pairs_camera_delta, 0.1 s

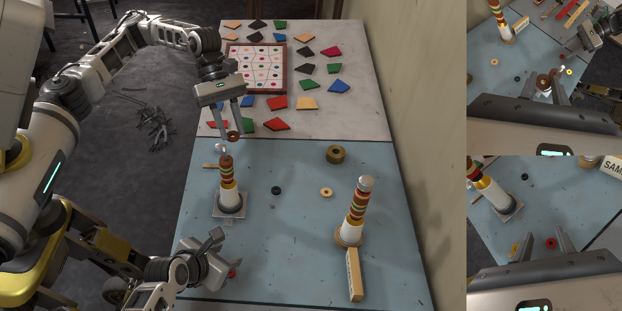R -14 216 862, 48 5 87, 77 44 -45, 45. L -2 -52 894, 29 95 7, -93 30 -20, 29. Base. Camera 848, -5 -67 -74

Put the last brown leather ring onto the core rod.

R: position x=-1 y=+18 z=+3 rotation rx=-0.1 ry=-0.1 rz=+0.2 | L: position x=-25 y=-7 z=-19 rotation rx=-0.1 ry=+0.2 rz=+0.5 grip=-29 | base forward=+0 left=+0 turn_left=+0.0
